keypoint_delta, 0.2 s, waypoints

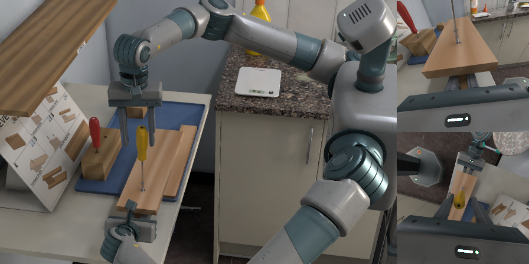R -157 857 1218, 0 100 1, -100 0 0, 56. L -157 1105 1215, 15 40 90, 99 0 -17, 18. Base. Camera 1136, 0 56 83, 100 0 0

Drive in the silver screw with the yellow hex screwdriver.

R500500500487500543514501457 L500501500482502502517502496 B500500500
